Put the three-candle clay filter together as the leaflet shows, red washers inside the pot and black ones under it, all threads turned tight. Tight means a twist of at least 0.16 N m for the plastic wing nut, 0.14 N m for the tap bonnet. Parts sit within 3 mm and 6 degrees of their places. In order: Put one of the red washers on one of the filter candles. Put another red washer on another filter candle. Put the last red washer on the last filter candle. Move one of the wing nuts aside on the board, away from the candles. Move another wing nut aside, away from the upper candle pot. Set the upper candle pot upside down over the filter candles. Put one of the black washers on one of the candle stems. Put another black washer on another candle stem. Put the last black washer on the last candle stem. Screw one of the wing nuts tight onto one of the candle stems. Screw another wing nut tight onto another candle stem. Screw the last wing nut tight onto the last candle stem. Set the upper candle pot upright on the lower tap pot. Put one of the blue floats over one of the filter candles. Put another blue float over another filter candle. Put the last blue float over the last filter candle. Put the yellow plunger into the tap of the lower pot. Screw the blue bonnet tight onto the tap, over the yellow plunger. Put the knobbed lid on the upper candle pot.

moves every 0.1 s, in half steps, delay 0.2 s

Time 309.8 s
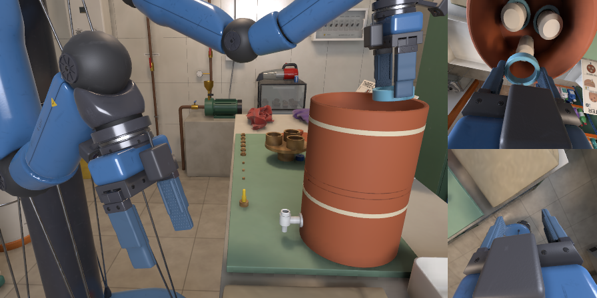C520 R481561331530594483458497409075e411554378 L578525390509599494506506600067e511500436

L500546500504500508500
L499548502
L499542502
L500534500
L500524500
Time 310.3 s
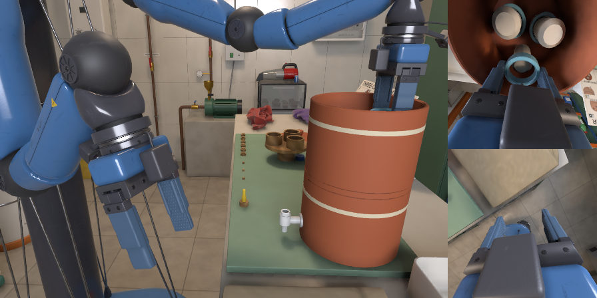C520 R481561331530594483458497409075e411554378 L578537390499600500506500600067e513494434

L500518500
L500510500
hold
hold
L497514501
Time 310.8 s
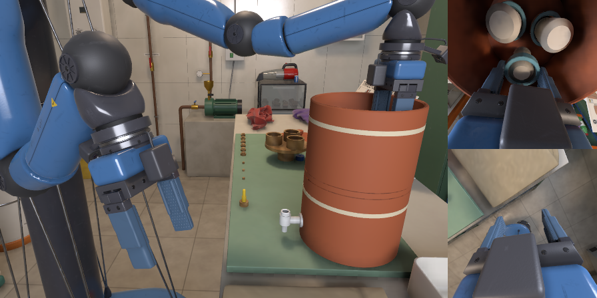C520 R481561331530594483458497409075e411554378 L578542390499600500506500600067e513496435

L498530499
L500544500
L500550500
L500552500
L500544500
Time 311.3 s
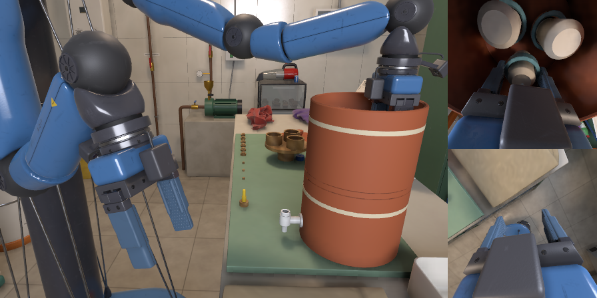C520 R481561331530594483458497409075e411554378 L577550390499600500506500600067e512498435

L500532500
L500518500501500498510
L500508500501500498508
hold
hold
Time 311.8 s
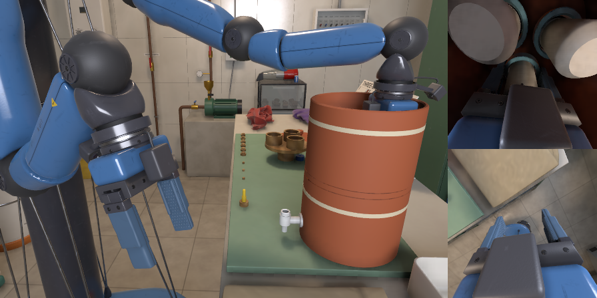C520 R481561331530594483458497409075e411554378 L578559390500600500506500600067e512499435

hold
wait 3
L499484502
L499466502
L500442500
L500420500
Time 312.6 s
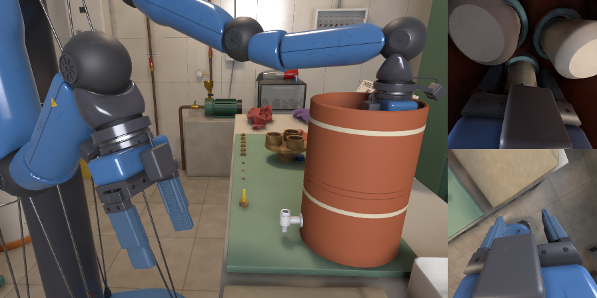C520 R481561331530594483458497409075e411554378 L578558390500600500506500600075e512499435

L498408499
L497406501
L497414501494500494500
L496428502489498488460
L496448502484496480460
